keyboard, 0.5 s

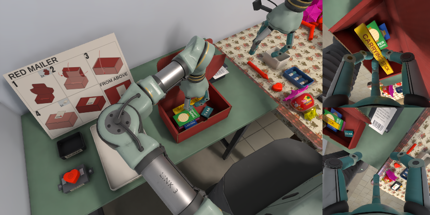R 314 453 527, -20 98 6, 86 15 49, 74, tips 0 -45 146, 38 23 146, -38 23 146. L 71 588 398, 0 100 0, -46 0 89, 19, tips 0 23 146, 11 -10 143, -12 -10 143. Base. Camera 707, -6 83 55, 100 8 0

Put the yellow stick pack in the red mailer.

L> f55 w1 x15 thumb 0 3 1 index 2 -1 2 middle -1 -1 1
